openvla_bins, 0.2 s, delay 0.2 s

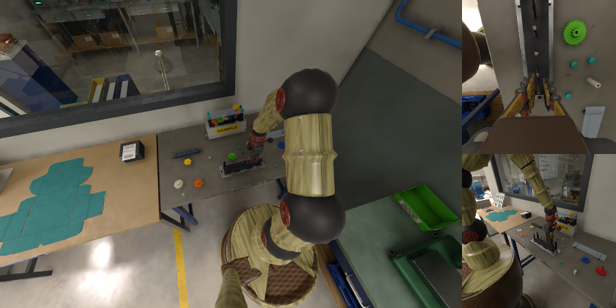R 136 31 957, 0 54 84, -27 -81 53, 20. Base. Camera 891, 0 -54 -84

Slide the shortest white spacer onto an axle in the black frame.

128 123 121 128 128 128 38 128 128 128
